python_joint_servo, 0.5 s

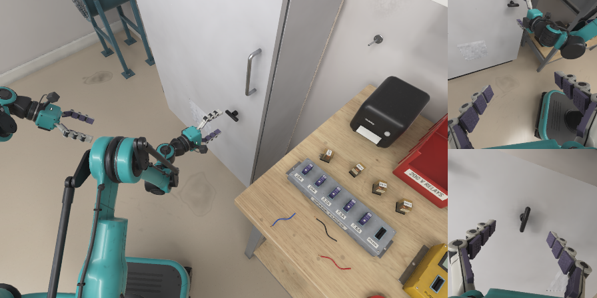R joints 0 69 164 -79 45 -10, 737 -355 736, 71 -69 -14, -12 7 -99, 101. L joints 9 40 135 49 92 116, 607 79 830, 9 -75 -66, -84 -41 36, 116. Torso joints 16. Camera 112 -430 1577, 51 5 -86, 7 -100 -1
right.servo_j([0.001, 1.212, 2.856, -1.378, 0.779, -0.173])
right.gripper.move(0.101)
left.servo_j([0.165, 0.702, 2.360, 0.854, 1.607, 2.027])
left.gripper.move(0.116)
torso.move(0.016)

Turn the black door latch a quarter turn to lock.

right.servo_j([-0.043, 0.991, 2.809, -1.159, 0.858, -0.315])
right.gripper.move(0.116)
left.servo_j([0.164, 0.704, 2.359, 0.854, 1.606, 2.029])
